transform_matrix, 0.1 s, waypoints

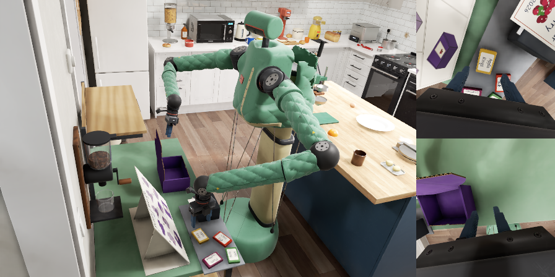R 591 -77 181, 22 20 -96, 0 -98 -21, 35. L 590 610 110, 0 0 -100, -97 -26 0, 70. Base. Camera 969 1633 1194, -30 -81 -51, -95 31 6
right matrix: 0.976 -0.001 0.217 0.591 -0.046 -0.979 0.201 -0.077 0.212 -0.206 -0.955 0.181; gripper: 0.035
left matrix: 0.260 -0.966 0.002 0.590 -0.966 -0.260 0.000 0.610 0.001 -0.002 -1.000 0.110; gripper: 0.070
base: 0.000 0.000 0.000

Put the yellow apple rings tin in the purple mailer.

right matrix: 0.977 -0.001 0.214 0.590 -0.044 -0.980 0.195 -0.076 0.210 -0.200 -0.957 0.181
left matrix: 0.272 -0.962 0.008 0.589 -0.962 -0.272 -0.004 0.610 0.006 -0.007 -1.000 0.040
